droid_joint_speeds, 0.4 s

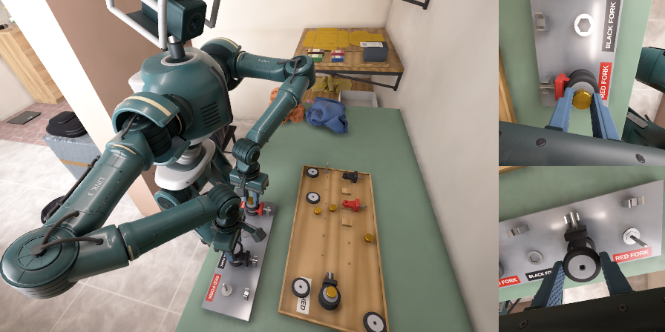R joints 92 85 -115 140 -108 76 -126, 264 -304 90, 0 0 -100, 5 -100 0, 48. L joints 95 -13 -111 101 -89 68 -164, 253 -124 83, 0 0 -100, -99 14 0, 25. Torso joints 411. Base. Camera 451 -583 703, -28 67 -68, 94 32 -7

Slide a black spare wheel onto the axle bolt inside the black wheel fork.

[-0.12, -0.06, -0.07, -0.06, -0.15, -0.13, 0.05, 0.68, 0.00, 0.00, 0.00, 0.00, 0.00, 0.00, 0.00, 0.89, 0.000, 0.000, 0.000, 0.000]
